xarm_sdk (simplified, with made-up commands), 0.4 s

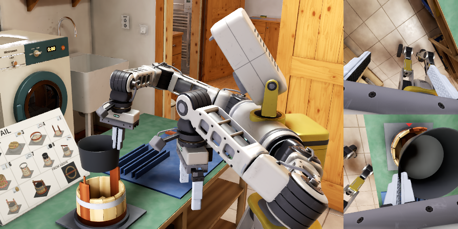R 473 -124 1108, 8 -5 -100, 86 -50 10, 4. L 330 248 1151, 0 0 -100, 0 -100 0, 110. Base. Camera 537 1050 1638, -18 -92 -34, -98 19 2
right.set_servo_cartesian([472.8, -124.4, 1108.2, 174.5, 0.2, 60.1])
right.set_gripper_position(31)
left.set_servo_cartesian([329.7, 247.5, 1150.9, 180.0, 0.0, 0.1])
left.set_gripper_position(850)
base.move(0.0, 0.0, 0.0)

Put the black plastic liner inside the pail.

right.set_servo_cartesian([473.7, -126.8, 1095.2, 174.4, -0.1, 59.9])
right.set_gripper_position(0)
left.set_servo_cartesian([329.7, 247.3, 1150.8, 180.0, 0.0, 0.1])
